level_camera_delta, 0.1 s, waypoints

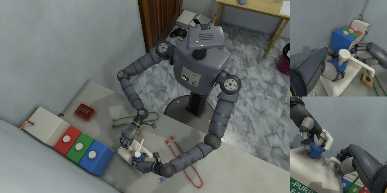R -244 1182 312, -37 73 -57, -40 -68 -61, 8, tips 16 34 124, 21 58 125, 3 56 125, -12 56 121, -28 56 109. L -171 1188 251, -33 64 69, 90 0 43, 47, tips 15 -17 125, 24 -78 125, 6 -80 125, -10 -43 56, -22 -41 51. Base. Camera 2147, -10 87 48, 99 11 0

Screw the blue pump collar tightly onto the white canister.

R500497501500500500492t501532485i499485494m501493497r500497499l500500500 L502501500499501500487t500501500i499500500m500500501r499500500l500500500 B500500500
